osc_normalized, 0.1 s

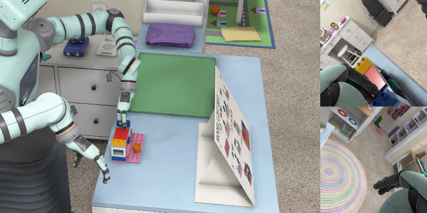R 414 -391 271, 0 0 -100, 93 -38 0, 81, tips 13 -10 103, 18 89 104, 3 90 105. L 420 64 87, 2 0 -100, -1 100 0, 16, tips 11 -23 104, 17 -52 105, 3 -52 105. Base. Camera 680 -1354 1204, -7 81 -59, 99 11 3

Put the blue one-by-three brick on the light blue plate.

[0.000, 0.000, 0.000, 0.000, 0.000, 0.000, -1.00, 0.000, 0.000, 0.000, 0.000, 0.000, 0.000, 0.000, 0.000, 0.000, -0.005, -0.002, 0.015, 0.000, 0.000, 0.000, 0.24, 0.006, -0.009, -0.002, 0.000, 0.000, 0.000, 0.000, 0.000, 0.000, 0.000, 0.000, 0.000]
